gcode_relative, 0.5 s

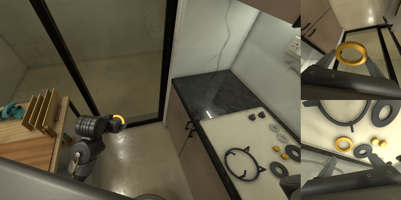R 486 -708 95, 34 -11 -94, 32 95 1, 90. L 420 271 189, 56 0 -83, 0 100 0, 91. Base. Camera 126 19 770, 63 16 -76, 25 -97 0

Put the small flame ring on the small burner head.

T1 G91 G1 X2.5 Y-19.7 Z-4.2 A0.3 B0.5 C-0.9 S90.3
T2 G91 G1 X0.0 Y0.0 Z0.0 A0.0 B0.0 C0.0 S84.7
